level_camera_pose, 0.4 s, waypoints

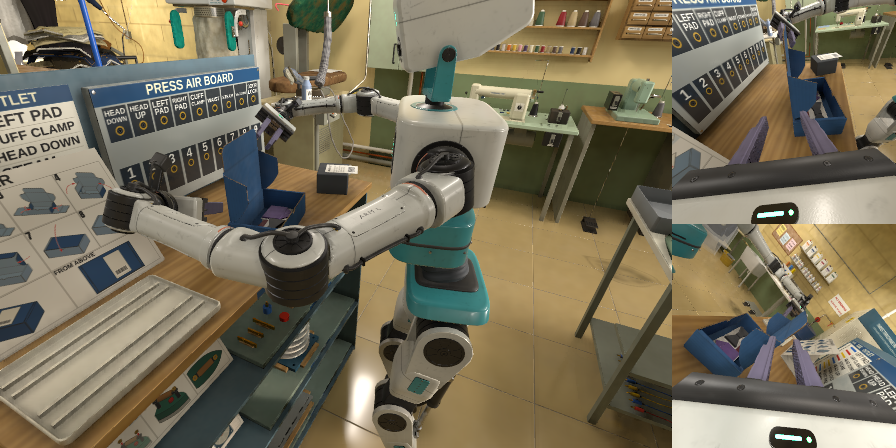R -212 311 1059, -14 15 -98, -76 -65 0, 31. L -293 371 728, 10 42 90, 99 0 -11, 60. Base. Camera 525, 1 49 87, 100 -3 0
R447578515486515402424435500031 L427593432510542590599500489060 B500500500

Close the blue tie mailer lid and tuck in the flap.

R446575511480501402402496520031
